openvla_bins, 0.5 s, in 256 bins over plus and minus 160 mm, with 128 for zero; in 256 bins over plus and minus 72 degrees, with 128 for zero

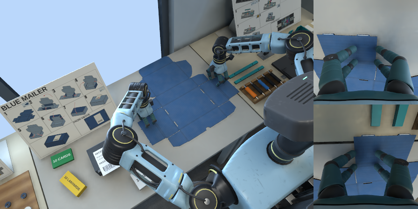R 320 -132 1178, 13 60 79, 51 64 -57, 40, tips 19 -29 131, 19 28 131, -19 28 131, -19 -29 131. L -47 76 1078, 12 60 79, -52 -64 57, 40, tips 18 29 131, 19 -28 131, -19 -28 131, -19 29 131. Base. Camera 1752, -6 -52 -85

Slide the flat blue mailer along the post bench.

158 170 100 129 129 129 91 128 129 129 128 128 128 128 128 128 128 129 129 156 169 101 128 129 129 88 128 128 128 128 128 128 128 128 128 128 128 128 128 128 128
